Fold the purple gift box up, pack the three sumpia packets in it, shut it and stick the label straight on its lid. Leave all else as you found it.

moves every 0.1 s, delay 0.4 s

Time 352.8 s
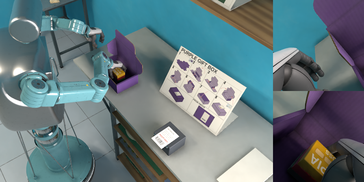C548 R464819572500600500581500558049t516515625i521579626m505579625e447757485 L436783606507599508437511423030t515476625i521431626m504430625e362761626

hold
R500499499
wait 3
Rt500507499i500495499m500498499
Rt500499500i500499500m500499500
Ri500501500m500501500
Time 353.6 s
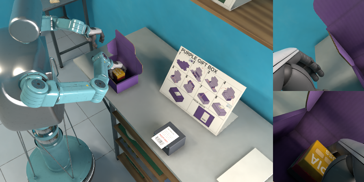C548 R463819572500600500581500558050t516514625i521579625m504579625e447758485 L436783606507599508437511423030t515476625i521431626m504430625e362761626

Rt500499500i500502500m500502500
Rt500499500i500503500m500503500
Rt500498500i500503500m500503500
Rt500493500i500506500m500506500
Rt500494500
Rt499496500
hold
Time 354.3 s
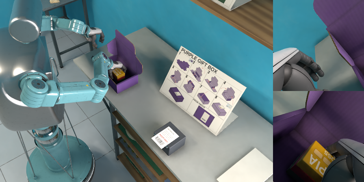C548 R463819572500600500581500558055t516512625i521582626m504582625e447758485 L436783606507599508437511423030t515476625i521431626m504430625e362761626

hold
Rt500501500
R500492500e504493501
R500478500
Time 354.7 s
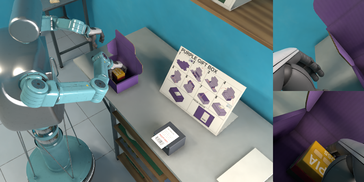C548 R463819572500600500581500558066t515506625i521587625m504587625e447758485 L436783606507599508437511423030t515476625i521431626m504430625e362761626

R500467500
R499464499
R498464498
R497464498e510483499
R497472499
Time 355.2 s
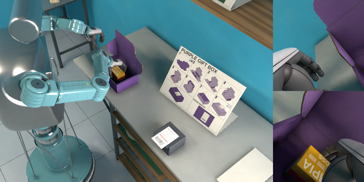C548 R463812572500600500581499558066t515506625i521587625m504587625e449755485 L436783606507599508437511423030t515476625i521431626m504430625e362761626

R499486499
hold
hold
hold
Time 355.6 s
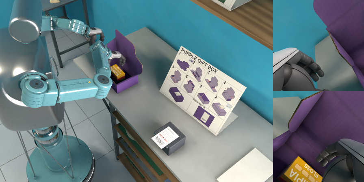C548 R462796571500600501581499558066t515506625i521587625m504587625e454748484 L436783606507599508437511423030t515476625i521431626m504430625e362761626

hold
R500490483505501504500t500501500i500498500m500497500 Lt500502500i500498500m500498500
R501480466510503507500t500507500i500492500m500492500 Lt500503500i500497500
R505477459513504508500t500510500i500488500m500488500 Lm500498500
R508480461514504509500t500510500i500488500m500488500e513505445
R515487467514504509500t500510500i500495500m500495500
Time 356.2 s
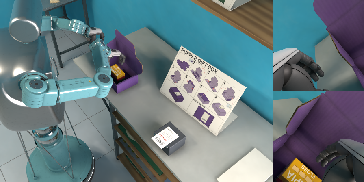C548 R462795571500600500581500558066t515506625i521587625m504587625e454747484 L436783606507599508437511423030t515476625i521431626m504430625e362761626

R522492471514504508500t500508500i500494500m500495500 L501497501
R526496473514505508500t500501499m500498499 L505479503497503499500
R528496474514505507500t500500499i500498500m500498500 L509460506494505498500
R529497475514504507500t500502500i500499500 L510450507493506497500e508469515
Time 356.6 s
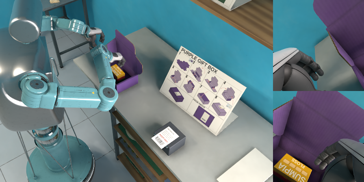C548 R464787557490598518584499554046t515515625i521576626m504576625e461750463 L436783606508599508437511423036t515479625i521428626m504428625e362761626

R529498475515504507500t500508499i500496499m500498500 L511450506493506497500e507459518
R528498475515505507500t500503500i500499500m500499500 L515453502493506497500e510460515
R528499476514505507500t500503499i500498499m500498499 L520459495493507497500e516468508
R528499478514504507500t500498500i500502500m499500500 L527465487493508497500e527480500
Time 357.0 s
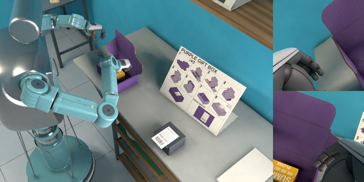C548 R475783545480589541588498547036t515520624i521571626m505572625e460754438 L438771607510600502433508426036t515479625i521428626m504428625e365754630

R529498482513504507500 L532470479493508497500e534485495
R530499494510504505500t500498501m500500501 L535474475493507498500e539489490
R532499508507503503500 L536477474493506497500
R532500523 L537485474493505497500
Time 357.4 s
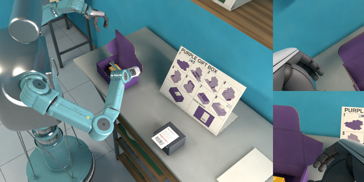C548 R488782535474575560591499541029t515525624i521568625m504570625e456755425 L446752606514599491426504432036t515479625i521428626m504428625e372740633

R530500529 L538495474494503496500
R518500521500500500500 L534508477495502496500
R506500508 L527517481496501497500
L515513489
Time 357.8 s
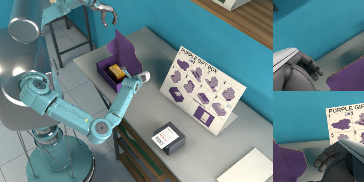C548 R499781534472565571593500537032t515523624i521570625m504570626e456755426 L459742597516597481421501439036t515479625i521428626m504428625e385737630

hold
hold
hold
hold
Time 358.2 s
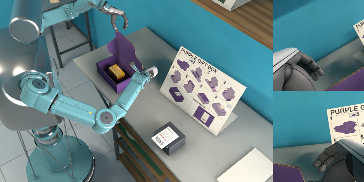C548 R507781543471564571593500537032t515523625i521570625m504570626e460754437 L474744587519594473418499442036t515479625i521428626m504428625e396740623

hold
L500500499
hold
hold
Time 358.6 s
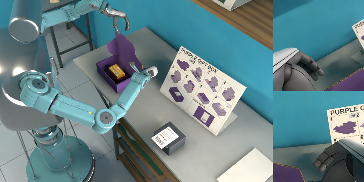C548 R507781542472564571593500537032t515523625i521570625m504570626e459754437 L475745586520594472419500442036t515479625i521428626m504428625e397741622

hold
R495500506t500506500i500496501m500494500 L500511500t500493500i500506500m500505500
R491500513 L500522500
R489500517t500506500i500495500m500495500e502500509 L499528500t500493500i500506500m500505500
R489500517t500503499m500498499 L499527500t500498500i500502500m500501500
R489500516t500507498i500494498m500497499 L499527500t501491497i500506498m500503499
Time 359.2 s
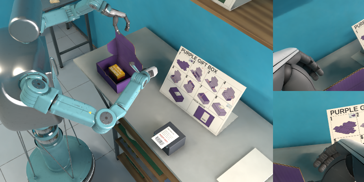C548 R507781542472564571593500537032t515523625i521570625m504570626e459754437 L475745586520594472419500442036t515479625i521428626m504428625e397741622

R489500515t500501500i500498500m500499500 L500525500t500499500i500501500m500502500
R493500509t500504499i500496499m500498499 L500516500t500495499i500504499m500502500
Rt501507498i499495499m500497499 Lt501491497i499506498m500503499
Rt500498500i500501500m500501500 Lt500503500i500499500m500501500
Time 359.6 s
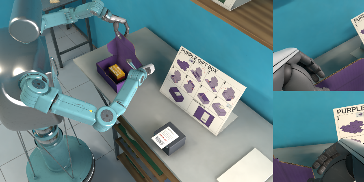C548 R503781549472564571593500537020t515530624i521565626m504564626e460755440 L475756586519594472419500442023t515472625i521434626m504433625e393746622

Rt499495502 L500500500
R501500500t499496502i500501501m500499501 Lt499504502i500498502m500501501
Rt500502501i500497501m500496501 L501500501t500499501i500503501m500504501
Rt500506500 L502500501t500496500i500505500m500505500
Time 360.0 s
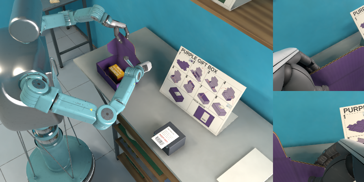C548 R500781553472564571593500537011t516535623i521560624m504561624e459756443 L475763586520594472419500442012t516465623i521440624m504436625e391750622

R501500501t500506500i500495500m500495500 L502500501t500495500i500506500m500506500
Rt500505500i500494500m500494500 L502500501i500506500m500506500
Rt500505500i500494500m500494500 Lt500496500i500506500m500505500
R501500501t500501500i500494500m500494500 L501500501t500496500i500506499m500506499
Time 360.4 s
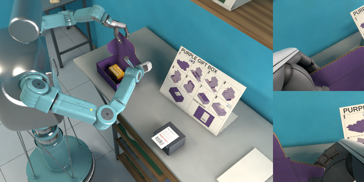C548 R500781553472564571593500537014t515532625i521561625m504561625e459756443 L475763586519594472419500442016t515468624i521438626m504437626e391750622

Rt501513495i499492496m500496497 L502500502t500496500
Rt503526488i499485492m500492494 Lt500495498i500505498m500502499
Rt505535481i498481488m501489492 L501505501t502482492i499512495m501505497
R501500500500501500500 L500509500t504470485i498520490m501509495e496501502
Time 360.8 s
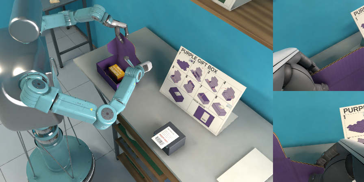C548 R500781553472564571593500537002t515537625i521555626m504555626e460756444 L476763586519594472419500442004t515463624i521445626m504445626e391750622

R497500498500507500500t505532483i497480489m501487493 L500508500500499500500t504467482i498522488m501510494
R494499497500514500500 Lt503469483
R492499496500517500500 Lm500510495
R491500497500518500500 Lt504469484
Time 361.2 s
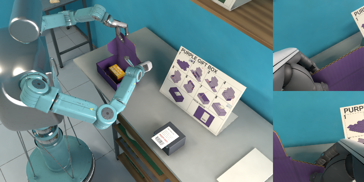C548 R500781553472564571593500537000t515541623i522552624m505555625e460756444 L476763587520594472419500442000t516461624i521448625m504448625e391749622

R491500497500518500500
R491500498500518500500e489516509
R490500500500517500500
R490500501500517500500 L499507501
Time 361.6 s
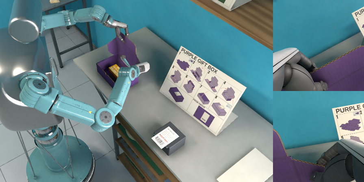C548 R498781552484565575598500521000t515541623i520552624m506555625e456761443 L477763587521594472419501441000t516460623i520449625m504448624e391749623

R489500502500518500500
R489500503500518500500
R489500505500517500500
R489500506500517500500e491506527
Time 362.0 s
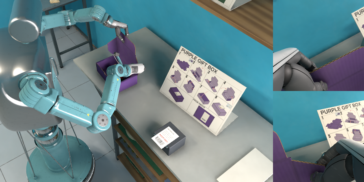C548 R495781551504564576600500495000t514541623i520552624m506555625e451768447 L477763586521594472419501442000t515460623i520449625m503448624e391749623

R489500507500517500500e491503529
R490500508500517500500t507530484m499485492
R490500509500517500500
R490500510500516500500
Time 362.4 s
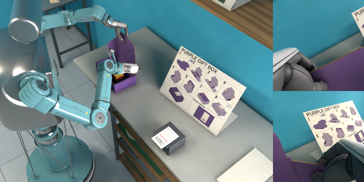C548 R492781551526564572594500466000t514542623i520552625m506555625e445775458 L476763587521594473419501441000t515460623i520449625m503448624e390749623

R493500508500509500500
hold
R499500503499500500500
hold
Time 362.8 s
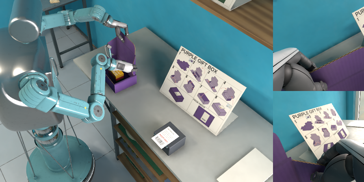C548 R489781552542564564583500445000t514542623i520552625m507555625e441775467 L476763587521594473419501441000t515460623i520449625m503448624e390749623

Rt507531484
R499499503t506524489i499484493m498488494
R497497505500497500500t502508497i500494498m499496498e505496500
R493496506500495500500t499500500i498500500m500501500e508494498
